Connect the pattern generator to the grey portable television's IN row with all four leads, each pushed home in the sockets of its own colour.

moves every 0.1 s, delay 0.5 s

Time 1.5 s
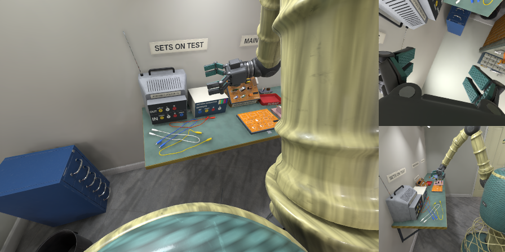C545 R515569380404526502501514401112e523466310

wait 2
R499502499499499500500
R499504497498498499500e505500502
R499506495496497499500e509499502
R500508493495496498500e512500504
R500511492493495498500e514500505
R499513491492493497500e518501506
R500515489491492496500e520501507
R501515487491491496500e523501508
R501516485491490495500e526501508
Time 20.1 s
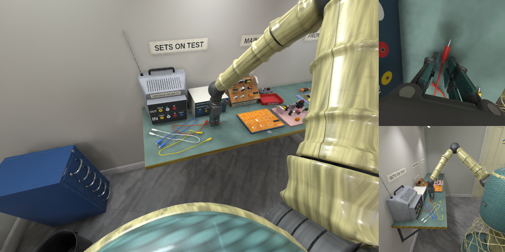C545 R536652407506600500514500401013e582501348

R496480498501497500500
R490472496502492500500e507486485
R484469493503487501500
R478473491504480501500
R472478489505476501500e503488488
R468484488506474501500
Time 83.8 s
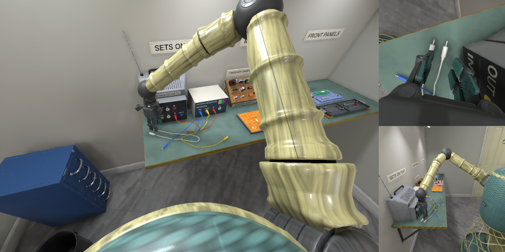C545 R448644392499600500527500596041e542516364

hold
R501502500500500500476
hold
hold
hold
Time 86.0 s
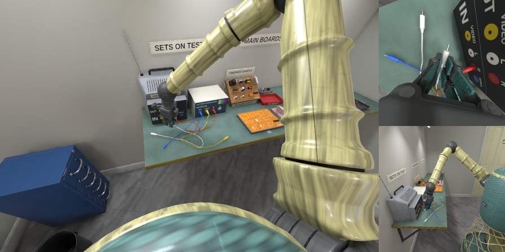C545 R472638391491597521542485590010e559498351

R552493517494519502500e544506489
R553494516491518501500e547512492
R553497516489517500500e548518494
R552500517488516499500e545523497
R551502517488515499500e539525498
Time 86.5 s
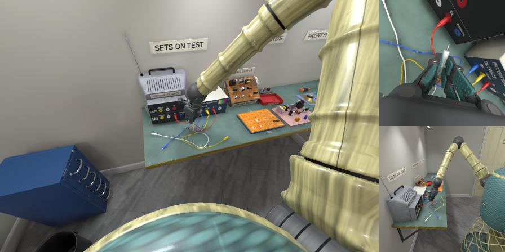C545 R501633395488593535568482571010e577488338

R550505518487514499500e532525501
R547508520487513498500e523525506
R537515522489510498500
R525521522493507498500
R512521518496504498500
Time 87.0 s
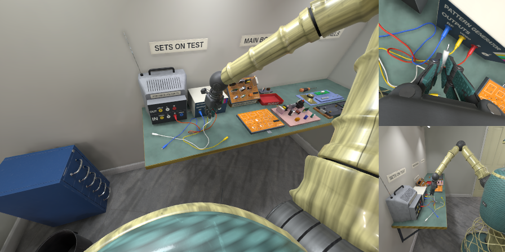C545 R530631404495598521588494547010e603496334

R503516512499502499500
R499508506
hold
hold
hold
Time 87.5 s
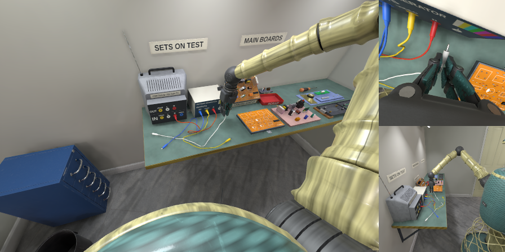C545 R552638415499600501596501528010e613509337

hold
hold
hold
hold
R499499499
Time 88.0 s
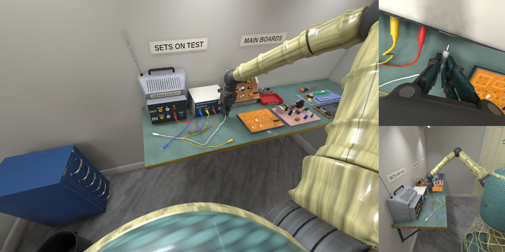C545 R554642418500600500596500526010e611512341

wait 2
R499499500
R497499501
R496499502
R496499504
R497499505
R498500505
R498500504e500504503
R498499504
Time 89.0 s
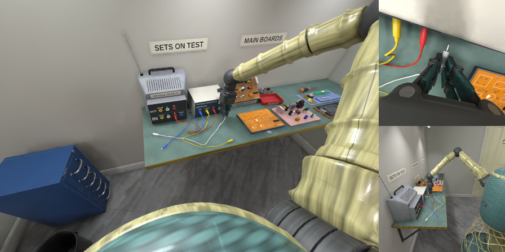C545 R553642418500600500596500526010e611512341

R498499505
R498499505
R498499506
R498499506
R498499507
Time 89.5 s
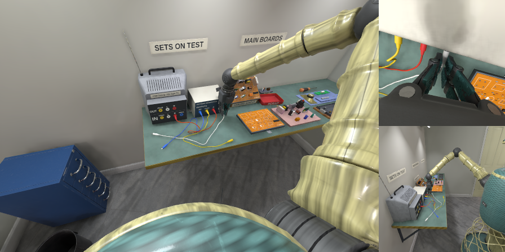C545 R551642421500600500596500526010e609513343

R497499507
R497499509
R497499510
R496499511
R496499512
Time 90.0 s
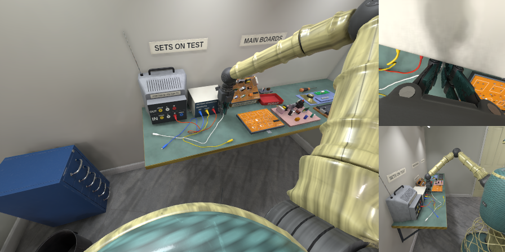C545 R551642423500600499596500526010e608514345

R499501501500500500500
R499500501501500500500
hold
hold
hold
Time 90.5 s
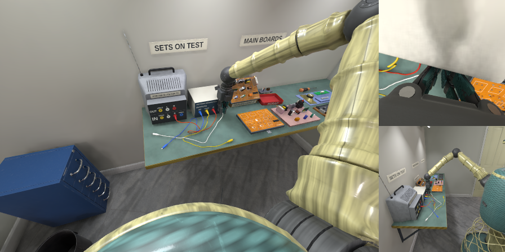C545 R550642425500600498596500526010e607514347

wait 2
R499499500501499501500
R499499499
R499499499501500500500
R499499499
hold
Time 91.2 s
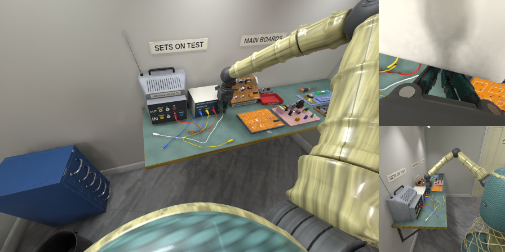C545 R551642425501600499597500526010e606514346

hold
R499499499500499500511
hold
hold
hold
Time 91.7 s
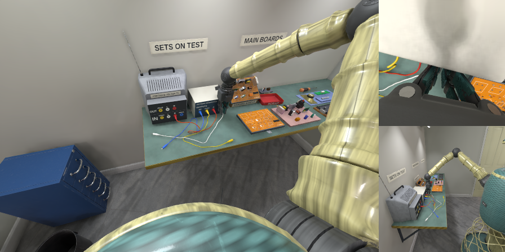C545 R551642425500600500597500526010e607513345

R500494498
R500484495501499500500
R497474490502495500523e510488485
R492466486504489500500e513484479
R485466484506483500500e512482478
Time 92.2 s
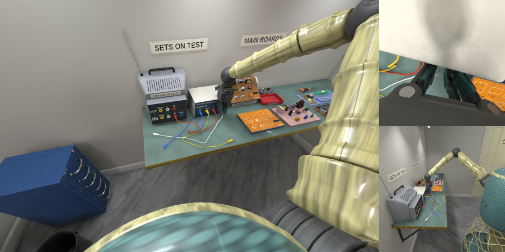C545 R550642424500600500596500527021e607513345

R480471483508477499500e509484480
R475478482510473498500e505486483
R471485480510472498500e502488487
R467489479509472498500e497489492
R463493477508472497500e492489496
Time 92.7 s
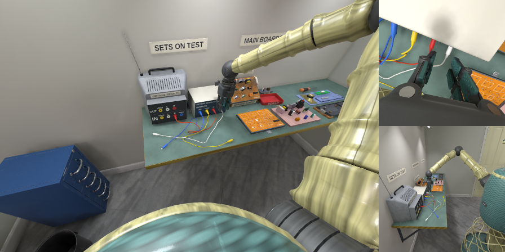C545 R548630420500600505593498538045e610508339

R459497475508471496500e488490500
R457501472507471496500e483491503
R455503471505471496500e479491506
R454503470503471495500e476493509
R454504470501471495500e474496512
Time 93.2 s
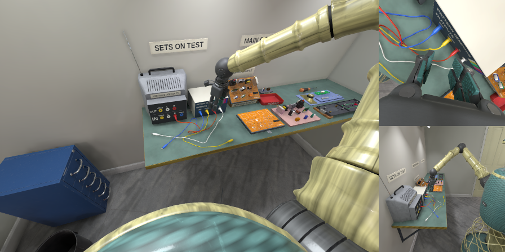C545 R533620410497598522562485577044e612500331

R454505470499471495500e474500515
R455506471496471494500e474504518
R457508472494471494500e474509521
R459509474493472494500e476514523
R462510475492472494500e476518525
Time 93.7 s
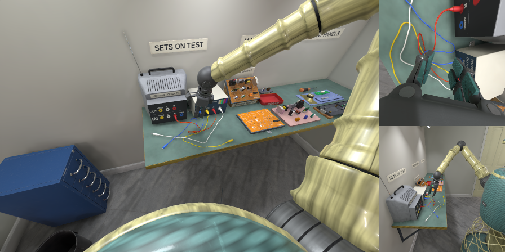C545 R509621394492596528511473595044e601495333

R465513476490472495500
R467517477489473496500
R471522480490476497500
R476529484492480498500
R484530490495487499500e481525521
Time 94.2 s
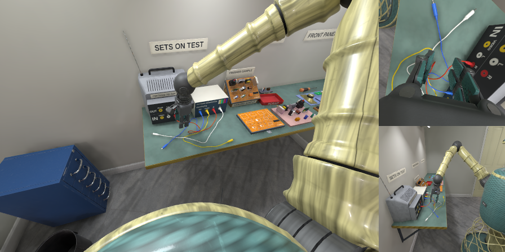C545 R486625379491598515457482589044e586497343

R492525495497494500500
R498515498499498500500
R500506499
hold
hold
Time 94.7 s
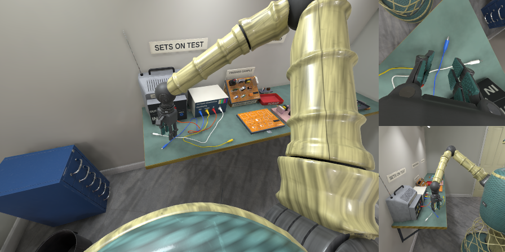C545 R470637368496600496422499562044e572509357

hold
hold
R499506499500501501480
R498512499500502501500
R498516499
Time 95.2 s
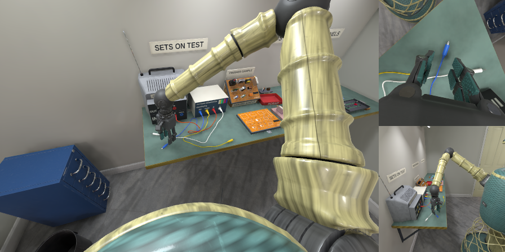C545 R469643368496600494420500560044e568514361

R498516500
R499514499
R500511500e497507505
R500506500
hold
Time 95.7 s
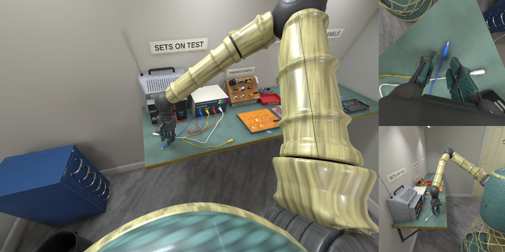C545 R469646367495600494421500561024e567515361

R500502500500500500476
hold
hold
hold
hold
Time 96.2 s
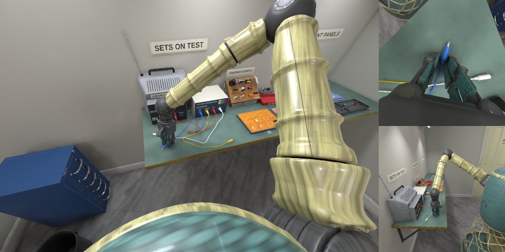C545 R468652367495600494421500561024e564518364

hold
hold
hold
R501491500500502500500
R502480501501504500500
R506472502502510501500
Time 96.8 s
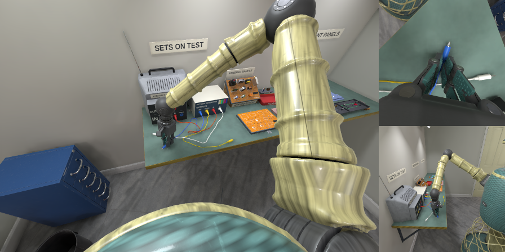C545 R468652367495600495421500562010e564518364

R511470504503516501500e518476482
R516473507505522501500e518474479
R519479508506526502500
R518484508505528503500
R517487508505528503500
R516490508504528503500e503477481
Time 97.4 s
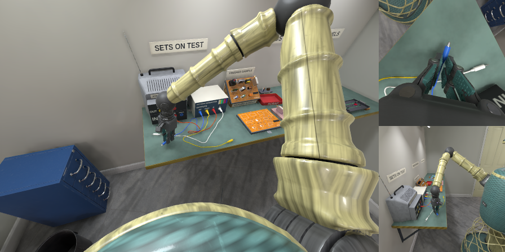C545 R470643368494600497428497570010e567513360

R515492507503529504500e502480483
R513493507502529504500e497481484
R510494506501529504500e493482485
R507496505501529504500e490484487
R507498506500529504500
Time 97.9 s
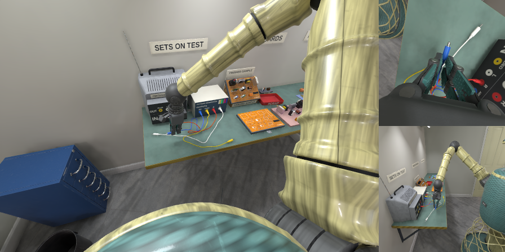C545 R480633373491599511471487595010e574498348

R506498508498528503500
R506499510497528503500
R505500512497529503500e493497498
R506500514496529503500e495500501
R506500516495528502500e496502504
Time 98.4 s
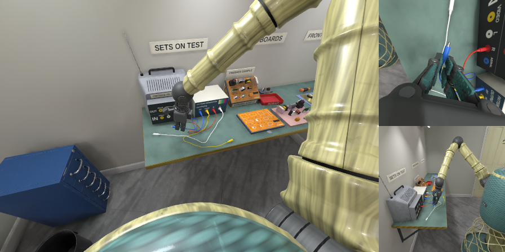C545 R486630376491598518526485595010e572488340

R505502517495528502500e496504506
R504506519495527501500e493507508
R503509522495525501500
R501514523496521501500
R500518523497516500500
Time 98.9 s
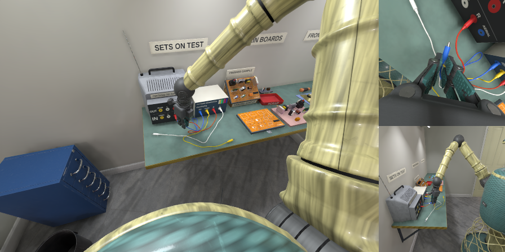C545 R490630382495599516572493569010e567485338

R499518519499509500500
R498515513500504500500
R499508506
hold
hold
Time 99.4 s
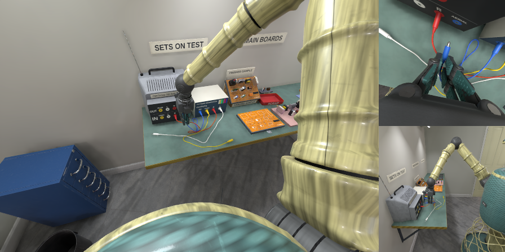C545 R491635394498600508595500530010e563490344

R499499499500500500500
hold
R497500501
R496500501
R495500501499501500500
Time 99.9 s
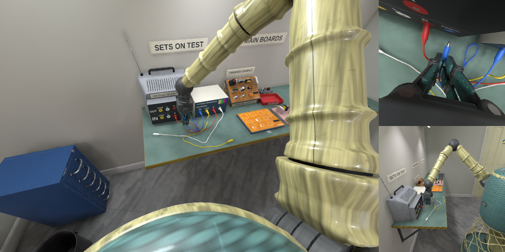C545 R491641399499600507597500524011e559495348

R496500503
R497500505
R498500505
R498500505
R498500505e504504504
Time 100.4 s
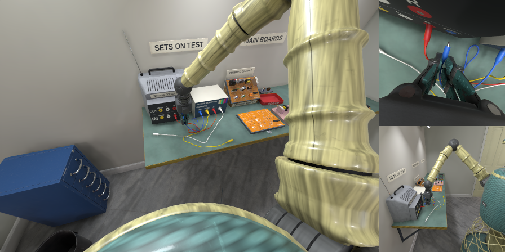C545 R490640399499600507597500524011e558495349

R498500506e504504504
R499499506e502503502
R499499505e500502501
R498499505
R498500507
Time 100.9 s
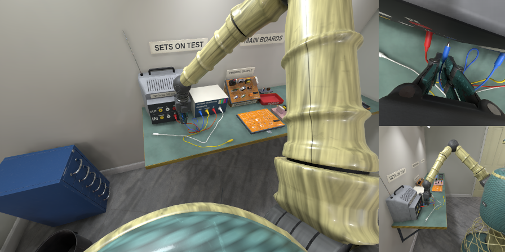C545 R488641402499600506597500523011e558496350

R497500508
R497500509
R497500511
R497500511
R497500510
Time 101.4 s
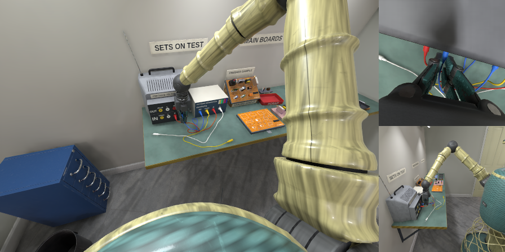C545 R488641404499600505597500523011e559499352

R500500501501500501500
hold
hold
R499500501
hold
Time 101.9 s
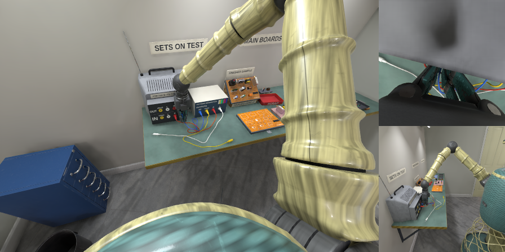C545 R488641406499600505597500523011e559500353

hold
R500500500501500500500
hold
R500499499501500500500
hold
hold
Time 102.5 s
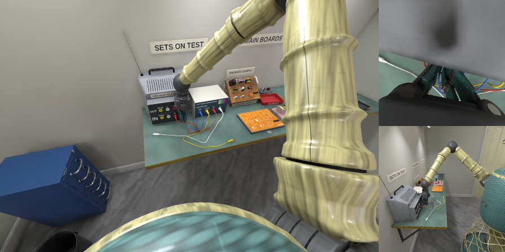C545 R488641405498600505597500523011e559499352

R500499499501500500511
R500499500
hold
hold
R500495498500499500500
R500486494
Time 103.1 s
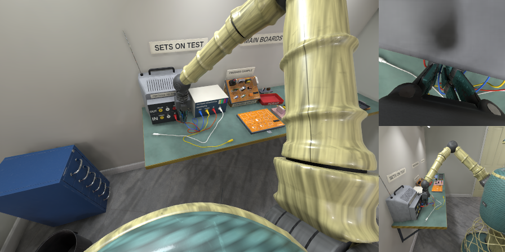C545 R488641405498600506597500523011e559499352

R498476490500496500522
R495471486501491500500e515487487
R490474485502485501500
R485481485503479501500
R480487486504475500500
